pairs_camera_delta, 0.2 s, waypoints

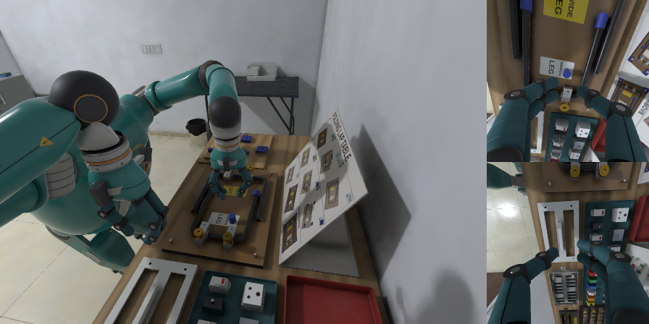R -183 121 425, 4 83 55, 98 7 -18, 27, tips 0 -23 145, 12 22 147, -12 22 146. L -33 84 665, 3 83 55, 100 1 -8, 28, tips 0 23 146, 12 -22 147, -12 -22 146. Base. Camera 563, -4 -83 -55

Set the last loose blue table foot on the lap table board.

R: position x=+1 y=+0 z=+0 grip=-1 thumb thumb_x=+0 thumb_y=-1 thumb_z=+0 index index_x=+0 index_y=+0 index_z=+0 middle middle_x=+0 middle_y=+0 middle_z=+0 | L: position x=+0 y=+0 z=+0 rotation rx=+0.3 ry=+0.0 rz=+0.0 grip=+1 thumb thumb_x=+0 thumb_y=+0 thumb_z=+0 index index_x=+0 index_y=+0 index_z=+0 middle middle_x=+0 middle_y=+0 middle_z=+0 | base forward=-7 left=-3 turn_left=+0.0
